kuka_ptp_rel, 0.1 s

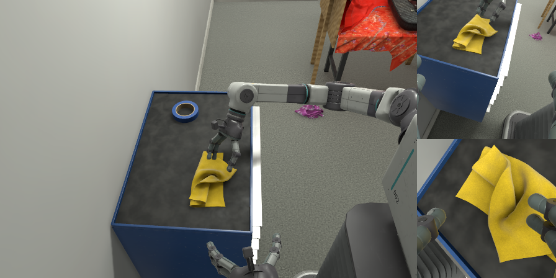R joints 26 54 -17 95 -91 75 -112, 549 -271 1060, 29 60 -75, 63 -71 -32, 85, tips 0 -52 145, 12 50 147, -12 50 146. L joints 29 18 -4 133 80 -99 75, 468 95 1227, 18 -85 -50, -97 -23 6, 126, tips 0 75 145, 12 -74 147, -12 -74 147. Torso joints 347. Camera 480 412 1935, 10 -66 -74, -99 -9 -5

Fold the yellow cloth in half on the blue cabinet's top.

R: PTP_REL {A1 -1.17, A2 1.20, A3 0.33, A4 2.45, A5 -2.01, A6 -1.83, A7 3.75}
R: GRIP(72.7)
R: SET_thumb({thumb_x 0.0, thumb_y 5.5, thumb_z 0.0})
R: SET_index({index_x 0.0, index_y -5.6, index_z 0.0})
R: SET_middle({middle_x 0.0, middle_y -5.8, middle_z 0.0})
